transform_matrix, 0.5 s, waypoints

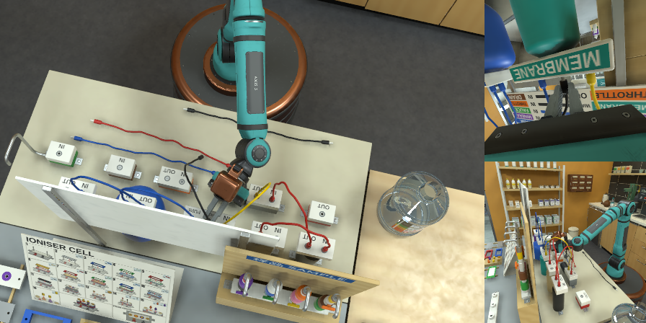R 803 257 1003, 98 -13 -15, 13 99 -1, 13. Base. Camera 1116 418 2494, -32 -10 -94, -43 90 5
matrix: -0.150 0.131 0.980 0.803 0.014 0.991 -0.131 0.257 -0.989 -0.006 -0.151 1.003; gripper: 0.013
base: 0.000 0.000 0.000

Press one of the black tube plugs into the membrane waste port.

matrix: -0.151 0.131 0.980 0.802 0.013 0.991 -0.130 0.257 -0.988 -0.007 -0.151 0.980; gripper: 0.000
